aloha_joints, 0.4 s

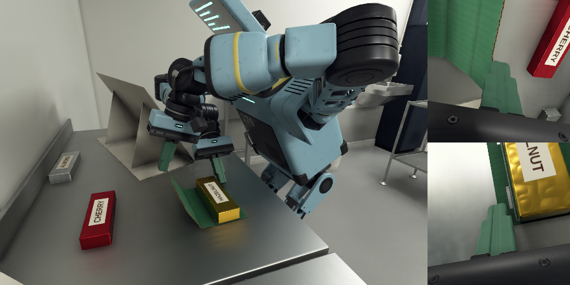R joints 121 -2 -96 103 -104 42 -159, 352 234 17, -1 68 -73, 100 0 -1, 0. L joints -12 131 48 116 100 -64 148, 514 261 106, 33 -1 -94, 94 0 33, 0. Torso joints 370. Base. Camera 597 773 371, -35 -86 -38, -93 37 1
[-0.205, 2.294, 0.831, 2.030, 1.746, -1.122, 2.591, 0.00, 2.104, -0.036, -1.679, 1.791, -1.823, 0.739, -2.768, 0.00, 0.370, 0.000, 0.000, 0.000]

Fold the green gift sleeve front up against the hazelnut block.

[-0.225, 2.306, 0.862, 1.979, 1.983, -1.292, 2.485, 0.00, 2.105, -0.039, -1.683, 1.787, -1.819, 0.746, -2.770, 0.00, 0.369, 0.000, 0.000, 0.000]
